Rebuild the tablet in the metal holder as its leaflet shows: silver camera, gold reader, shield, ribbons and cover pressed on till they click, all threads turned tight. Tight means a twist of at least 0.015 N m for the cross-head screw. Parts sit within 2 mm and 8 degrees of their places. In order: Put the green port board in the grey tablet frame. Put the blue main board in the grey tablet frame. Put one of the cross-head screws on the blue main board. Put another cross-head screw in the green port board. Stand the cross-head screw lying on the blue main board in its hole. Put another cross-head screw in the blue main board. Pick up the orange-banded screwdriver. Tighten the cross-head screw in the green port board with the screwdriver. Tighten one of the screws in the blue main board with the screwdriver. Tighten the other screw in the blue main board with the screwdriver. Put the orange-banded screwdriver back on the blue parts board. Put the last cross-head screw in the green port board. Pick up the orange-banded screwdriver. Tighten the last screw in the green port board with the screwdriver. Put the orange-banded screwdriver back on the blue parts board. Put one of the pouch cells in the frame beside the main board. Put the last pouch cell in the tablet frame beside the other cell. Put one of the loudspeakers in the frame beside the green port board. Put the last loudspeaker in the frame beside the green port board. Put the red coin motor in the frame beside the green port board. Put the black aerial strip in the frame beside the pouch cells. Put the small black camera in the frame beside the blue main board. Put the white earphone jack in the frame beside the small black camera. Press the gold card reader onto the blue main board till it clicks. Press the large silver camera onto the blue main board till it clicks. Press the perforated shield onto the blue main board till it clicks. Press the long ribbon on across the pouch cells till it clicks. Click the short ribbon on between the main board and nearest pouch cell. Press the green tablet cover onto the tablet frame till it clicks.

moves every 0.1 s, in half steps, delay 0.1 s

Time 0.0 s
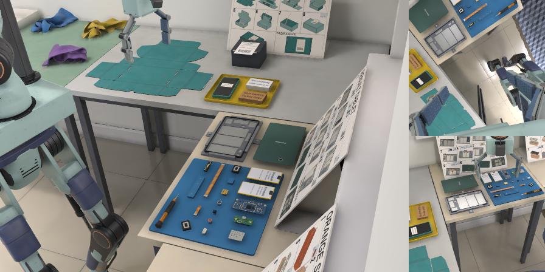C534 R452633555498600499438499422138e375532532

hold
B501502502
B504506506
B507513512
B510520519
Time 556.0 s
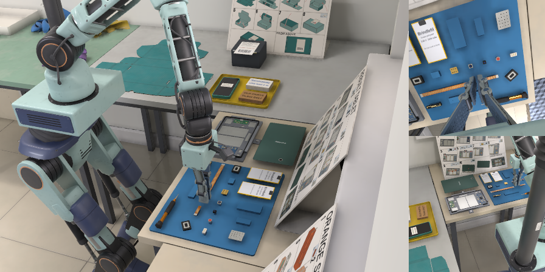C534 R487704478500600500463500407006e464572536

R502512501
R503506504
R503502508
R502500510
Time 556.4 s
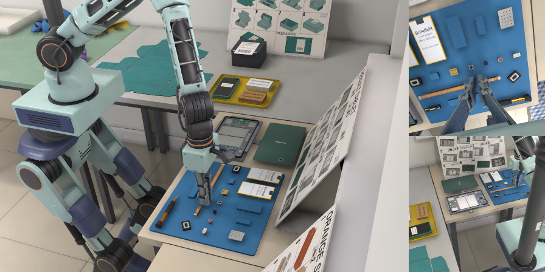C534 R487706479501600500463500407006e465573536

R503498508
R503498508
R503500508
R501500503
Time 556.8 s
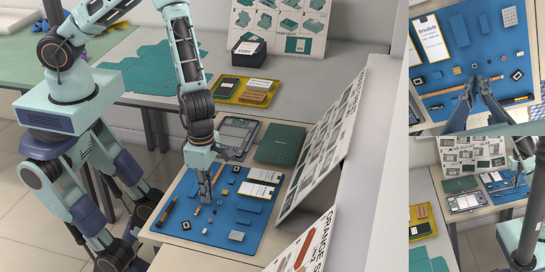C534 R488705480501600499463500407006e465572537

R499496497
R497490496
R496486498
R497490501
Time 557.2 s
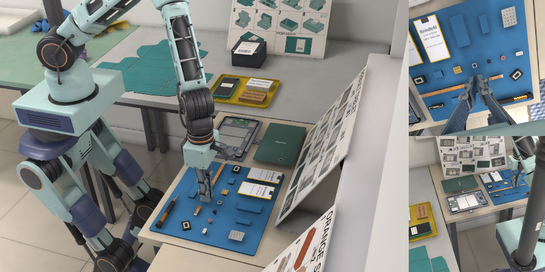C534 R487704480501600500463500407006e464571538

hold
R500500500
hold
hold
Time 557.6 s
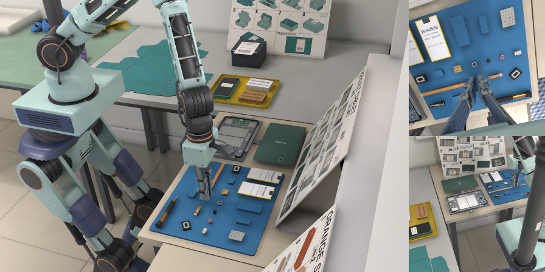C534 R487703480501600500463500407006e464571538

hold
hold
hold
hold
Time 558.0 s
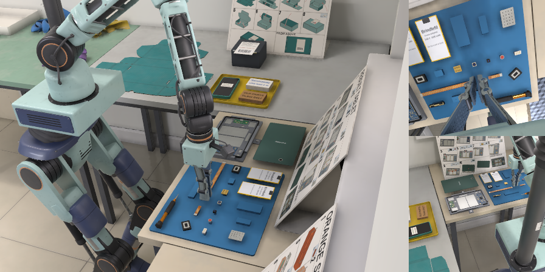C534 R487703480501600500463500407006e464571538

hold
hold
hold
hold
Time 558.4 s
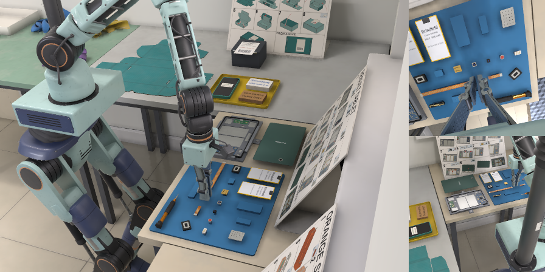C534 R487703480501600500463500407006e464571538

R500500500500500500504
hold
hold
hold
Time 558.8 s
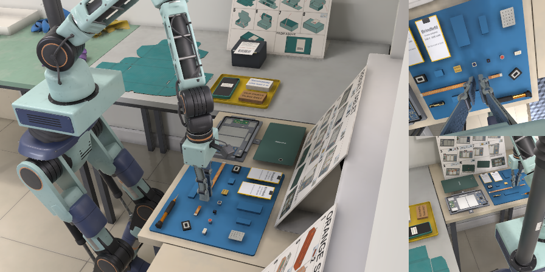C534 R487703480501600500463500407010e464571538

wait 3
R500500500500500500503
R500500500500500500503
R500500500500500500497
hold
hold
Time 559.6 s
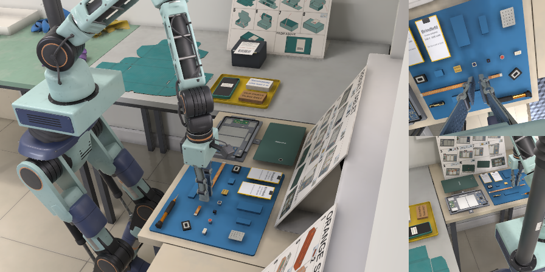C534 R487703480501600500463500407009e464571538

hold
hold
R500500500500500500505
hold
hold
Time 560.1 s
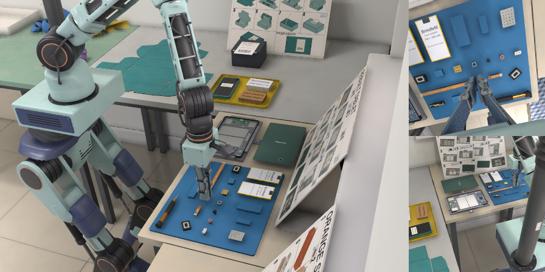C534 R487703480501600500463500407009e464571538

hold
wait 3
R500500500500500500503
R500500500500500500503
R500500500500500500503
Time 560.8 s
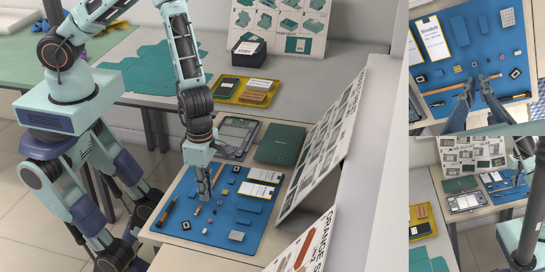C534 R487703480501600500463500407012e464571538

R500500500500500500496
hold
hold
hold
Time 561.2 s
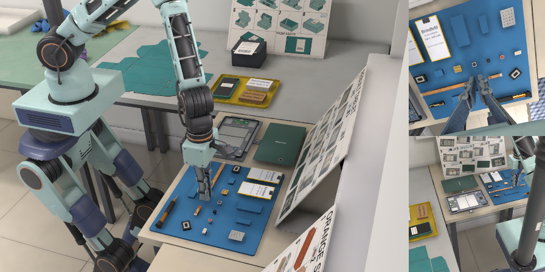C534 R487703480501600500463500407007e464571538

hold
R500500500500500500504
hold
hold
hold
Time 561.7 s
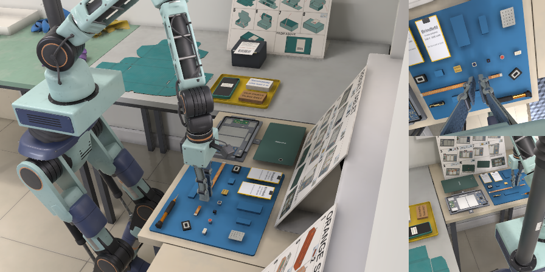C534 R487703480501600500463500407010e464571538

R500500500500500500497
hold
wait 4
R500500500500500500505
hold
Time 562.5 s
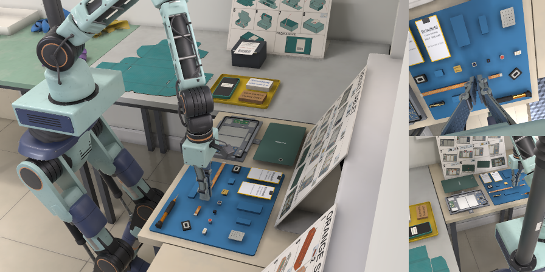C534 R487703480501600500463500407005e464571538

hold
hold
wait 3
R500500500500500500503
R500500500500500500503
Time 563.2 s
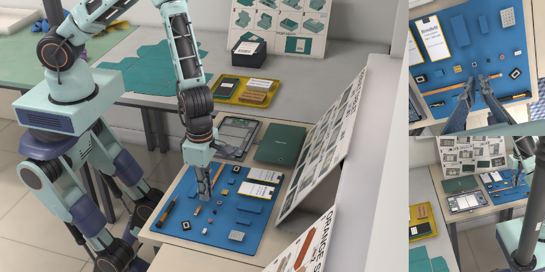C534 R487703480501600500463500407009e464571538

R500500500500500500497
hold
hold
hold
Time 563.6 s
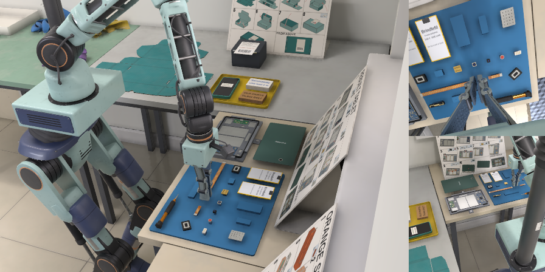C534 R487703480501600500463500407005e464571538

R499498502495502487500
R497498501492504476500
R493496501490506471500
R495498502489506472500e440452449
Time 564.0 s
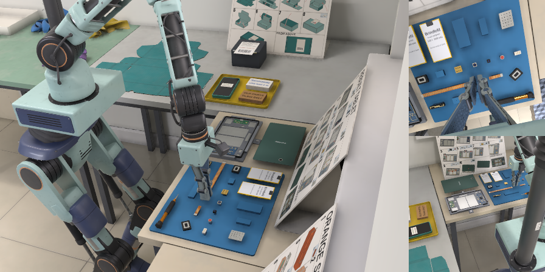C534 R487703480512599495461500408005e456563533

R495498502491504478500
R495498502493504483500e449476449
R497498501494502486500e461486461
R496500503495502487500
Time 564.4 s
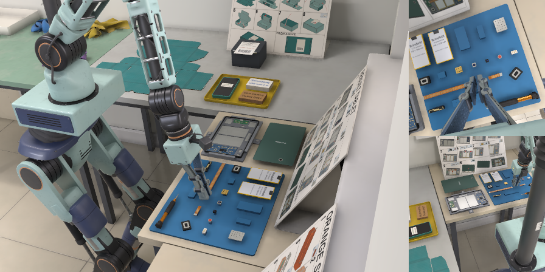C534 R486703480527595487458500409005e446557522

R491504505494504486500
R489506504491504482500e535514537
R494504499489502477500
R494502495486502473500
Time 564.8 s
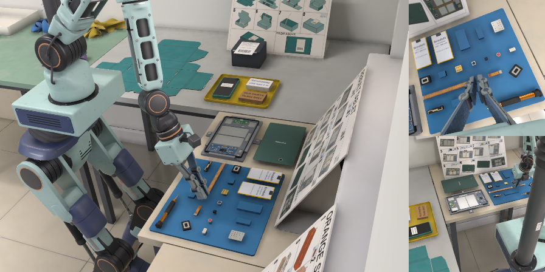C534 R484703482539590481455501410005e451560527

R495504497484502472500
R496502500484502472500e560556527
R496502500484500472500e564568524
R496504503484500472500e563582517
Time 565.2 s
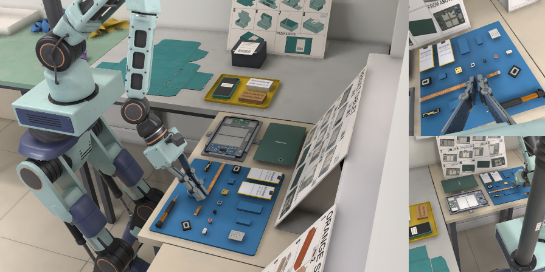C534 R483704481556578472455500411005e463571533

R496506503487500472500e556590503
R496506503487500472500
R496504503489500477500
R496504503494500488500
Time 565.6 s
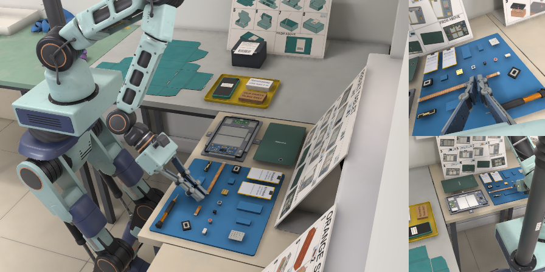C534 R482705481570562464455499411005e473588531

hold
hold
hold
R504500502501500498500
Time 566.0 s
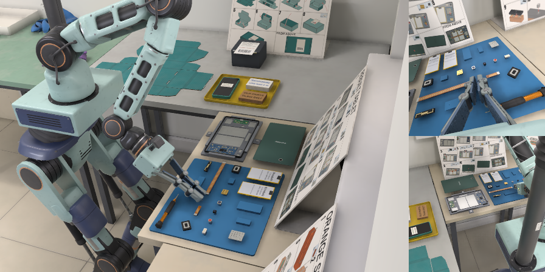C534 R482705482572559463455499411005e473590530

R507500503e495500491
R505502503501500498500e495498487
Re496500489
hold
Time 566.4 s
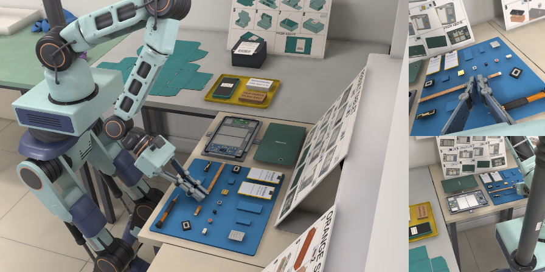C534 R482705482573558463455500411005e473590529

hold
hold
R500502500e496494494
R500502500499500502500e492490489
hold
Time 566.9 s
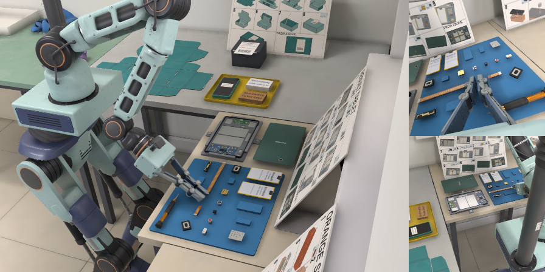C534 R483705482572558464455500411005e472589527

hold
hold
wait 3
R498502499
hold
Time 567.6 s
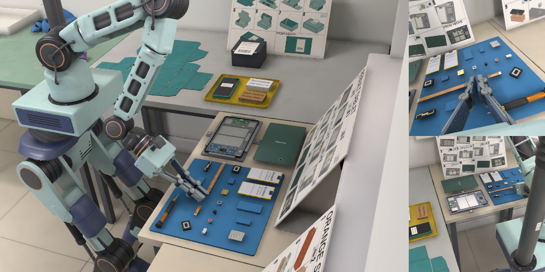C534 R482705482572559463455500411005e471589527

hold
hold
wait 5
R500502500e497498492
Re496496489
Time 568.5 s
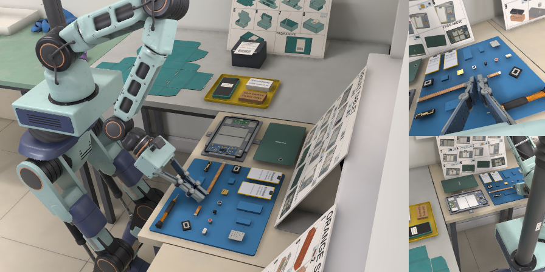C534 R482706482572559463455500411005e471589526

R500502500
hold
hold
hold
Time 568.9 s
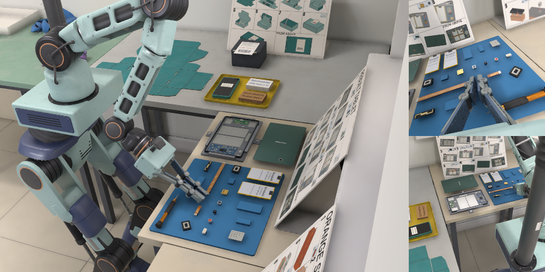C534 R482706482572559463455500411005e471589525

hold
hold
hold
hold
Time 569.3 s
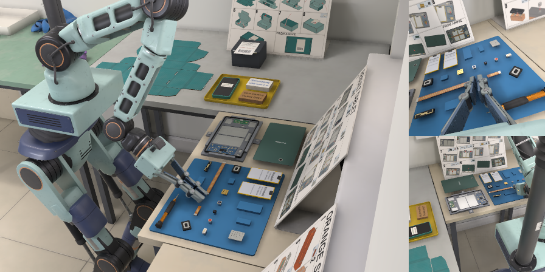C534 R482706482572559463455500411005e471589525

hold
hold
hold
hold
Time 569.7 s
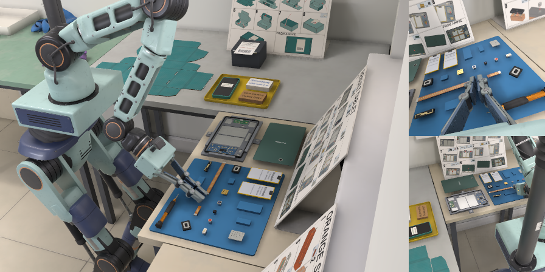C534 R482706482572559463455500411005e471589525

hold
hold
hold
hold
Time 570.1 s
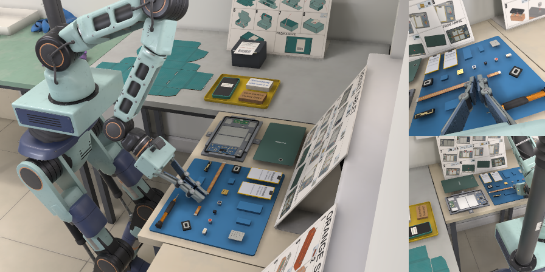C534 R482706482572559463455500411005e471589525

hold
hold
hold
hold
R500502500e496496494
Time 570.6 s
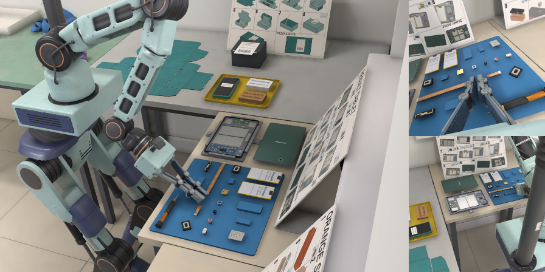C534 R482706482572559463455500411005e471589525

Re495496491
hold
hold
hold
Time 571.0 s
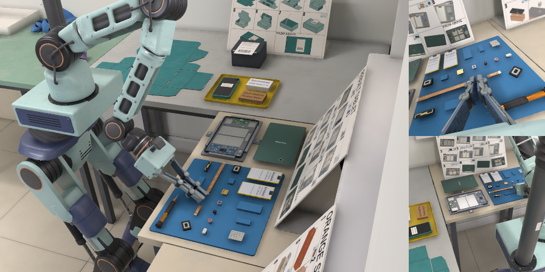C534 R482706482572559463455500411004e470588524

hold
hold
hold
hold
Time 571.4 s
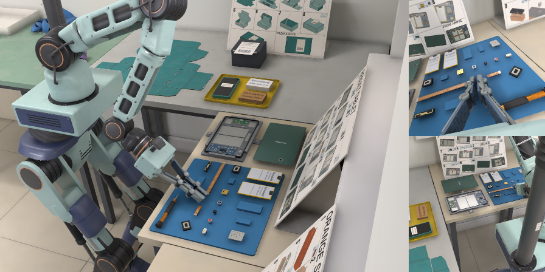C534 R482706482572559463455500411004e470588524

hold
hold
hold
hold
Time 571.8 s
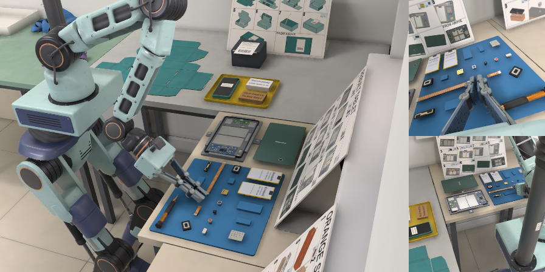C534 R482706482572559463455500411004e470588524

hold
hold
hold
hold
